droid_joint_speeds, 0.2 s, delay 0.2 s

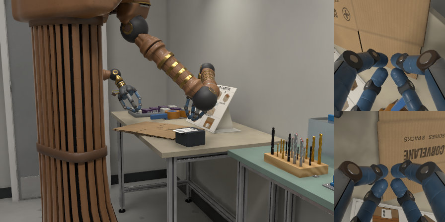R joints 75 47 -91 119 65 -97 -6, 540 -237 111, -1 32 -95, 68 69 23, 14, tips 0 -16 179, 17 0 179, 0 17 179, -17 0 179. L joints 83 59 -103 114 85 -66 -15, 563 243 106, 11 -60 -79, -70 52 -49, 14, tips 0 17 179, 17 0 179, 0 -17 179, -17 0 179. Torso joints 462. Base. Camera -1072 -1420 467, 75 64 -16, 65 -76 0

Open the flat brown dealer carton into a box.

[0.02, 0.00, 0.00, 0.02, 0.01, -0.01, 0.00, 0.93, 0.000, 0.000, 0.000, 0.000, 0.000, 0.000, 0.000, 0.000, 0.000, 0.000, 0.000, 0.000, 0.21, -0.01, -0.03, 0.00, 0.27, -0.14, -0.20, 0.93, 0.000, 0.000, 0.000, 0.000, 0.000, 0.000, 0.000, 0.000, 0.000, 0.000, 0.000, 0.000, 0.001, 0.000, 0.000, 0.00]
